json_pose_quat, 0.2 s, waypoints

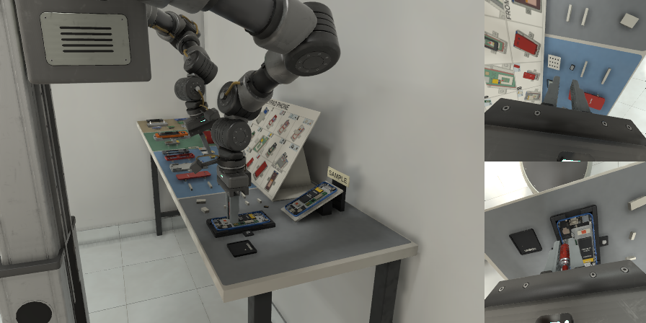R 313 17 43, 0 0 -100, -5 100 0, 15. L 338 348 133, 35 5 -94, -94 1 -35, 22. Base. Camera 106 -773 430, 27 92 -29, 96 -28 0
{"right": {"position": [0.313, 0.017, 0.043], "rotation": [0.002, -0.024, 1.000, -0.002], "gripper": 0.015}, "left": {"position": [0.338, 0.348, 0.133], "rotation": [0.143, -0.695, 0.696, -0.105], "gripper": 0.022}, "base": [0.000, 0.000, 0.000]}

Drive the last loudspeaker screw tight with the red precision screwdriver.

{"right": {"position": [0.313, 0.017, 0.041], "rotation": [0.001, 0.136, 0.991, 0.000], "gripper": 0.000}, "base": [0.000, 0.000, 0.001]}
